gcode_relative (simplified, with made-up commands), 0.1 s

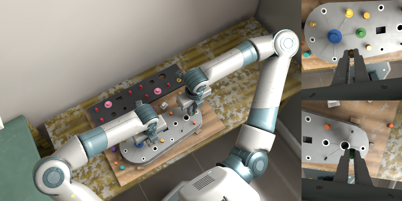R 371 -265 107, 0 1 -100, -23 -97 -1, 12. L 390 -49 109, 0 0 -100, -23 -97 0, 10. Base. Camera 37 159 1292, 37 -25 -89, -68 -73 -8

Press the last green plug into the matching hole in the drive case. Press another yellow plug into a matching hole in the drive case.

T1 G91 G1 X-2.1 Y-1.0 Z0.2 A0.0 B0.0 C0.0 S0.4
T2 G91 G1 X-1.8 Y-0.8 Z0.3 A0.0 B0.0 C-0.6 S0.0
M100 (base) 0.8 0.4 0.2
